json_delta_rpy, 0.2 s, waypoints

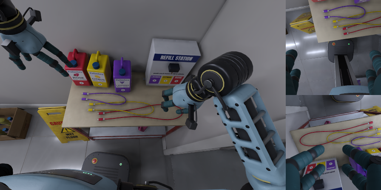R 364 -297 448, 11 10 -99, -1 99 10, 28, tips 19 -22 131, 19 22 131, -19 22 131, -19 -22 131. L 415 131 488, 0 0 -100, 0 -100 0, 112, tips 19 66 131, 19 -66 131, -19 -66 131, -19 66 131. Base. Camera 181 -169 841, 46 -5 -89, 12 -99 11

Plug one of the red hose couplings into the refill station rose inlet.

{"right": {"position": {"x": -19.0, "y": -28.3, "z": -23.4}, "rotation": {"roll": 5.0, "pitch": -4.0, "yaw": 4.8}, "thumb": {"thumb_x": 0.0, "thumb_y": -0.2, "thumb_z": 0.0}, "index": {"index_x": 0.0, "index_y": 0.1, "index_z": 0.1}, "middle": {"middle_x": 0.0, "middle_y": 0.1, "middle_z": 0.1}, "ring": {"ring_x": 0.0, "ring_y": -0.1, "ring_z": 0.1}}, "left": {"position": {"x": 0.1, "y": -0.5, "z": 0.0}, "rotation": {"roll": 0.0, "pitch": -0.1, "yaw": 0.0}}}
